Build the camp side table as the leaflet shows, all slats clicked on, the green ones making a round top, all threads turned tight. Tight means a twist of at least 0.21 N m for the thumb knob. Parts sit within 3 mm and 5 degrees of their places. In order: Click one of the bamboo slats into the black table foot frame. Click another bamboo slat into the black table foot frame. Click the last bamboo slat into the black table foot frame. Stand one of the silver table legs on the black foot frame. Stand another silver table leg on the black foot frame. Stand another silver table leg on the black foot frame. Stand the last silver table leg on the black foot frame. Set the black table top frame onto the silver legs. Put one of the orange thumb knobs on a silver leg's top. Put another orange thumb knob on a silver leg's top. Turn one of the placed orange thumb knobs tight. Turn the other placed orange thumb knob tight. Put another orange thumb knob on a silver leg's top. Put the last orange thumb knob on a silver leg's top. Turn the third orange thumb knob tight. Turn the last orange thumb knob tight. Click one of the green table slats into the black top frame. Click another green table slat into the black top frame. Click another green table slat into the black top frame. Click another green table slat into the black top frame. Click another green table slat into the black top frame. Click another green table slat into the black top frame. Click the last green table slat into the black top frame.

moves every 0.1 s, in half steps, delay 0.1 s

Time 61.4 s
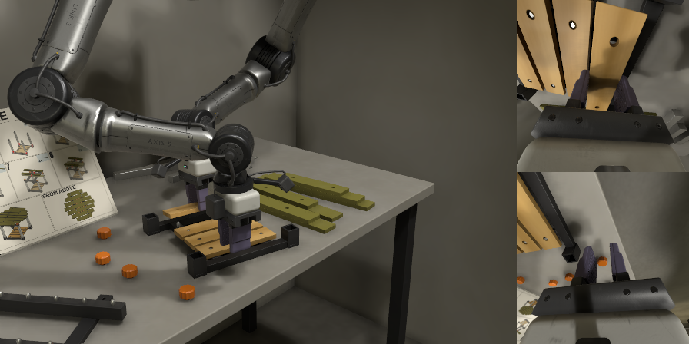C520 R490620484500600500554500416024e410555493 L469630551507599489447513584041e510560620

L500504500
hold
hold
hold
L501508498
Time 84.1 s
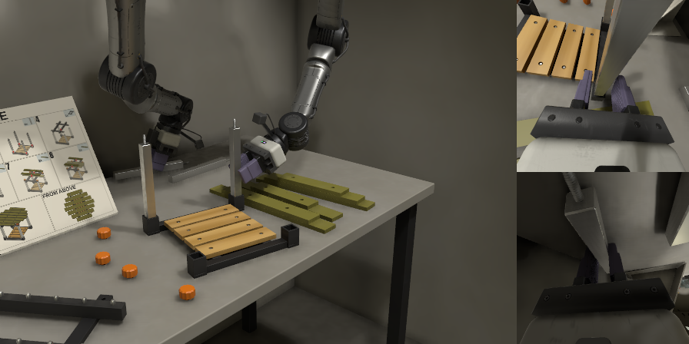C520 R428637639463591480547500412019e428561577 L488618573424542451446500584033e550549654

R507414498500522500500 L556476548506522489500
R513392493499534502500 L561476565509540479500
R524382486499544502500 L556484581512556469500
R532382479500552497500 L542496591510566462497
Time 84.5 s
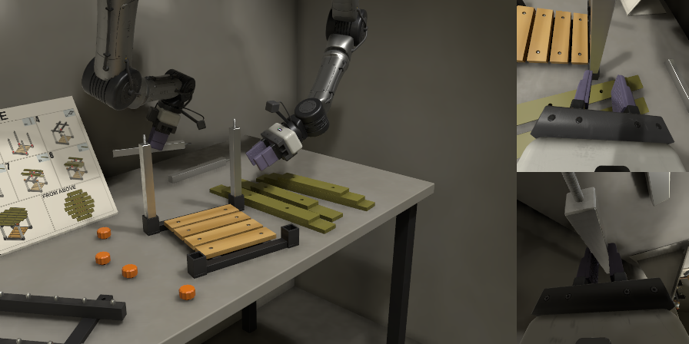C520 R430619639460591488530501405019e421562570 L499614584421552469464500593033e563543658

R539390470499556492500 L533502593507568457500
R547400461497558485500 L520504593502570456500
R553408453496560473500 L513506592498570455500
R557416446490560464500 L504506588491572454500
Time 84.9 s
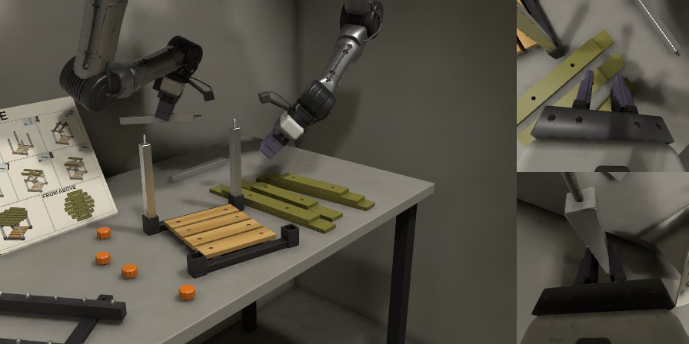C520 R437599633463593501496500400019e411561563 L505614600431573503505501600030e573538659

R557422438487560459500e445478489 L493504582487572456500
R558430431483560458500e428462509 L482500573480572458500
R555436426477560458500e423450523 L473500568476572463500
R554444417470560461500e433446529 L463498562471572466500
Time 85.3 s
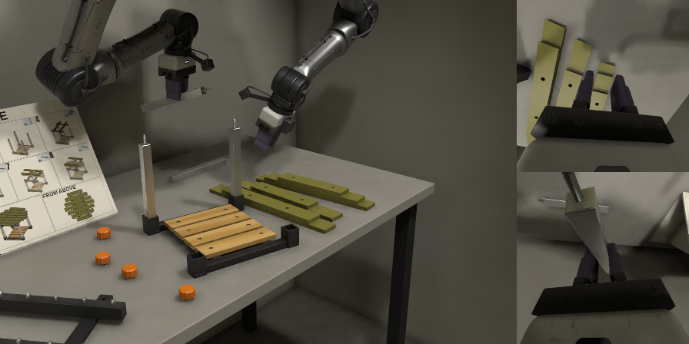C520 R450582619494600503451500413019e400557561 L504615619469593521558501582030e569536663

R553450412466560462500e441444535 L456496555468572469500
R551456405462560464500e451444542 L445494546463572476500
R545458400458560469500e461444548 L439496538461572479500
R540462396456560475500e476450552 L431496529459572485500
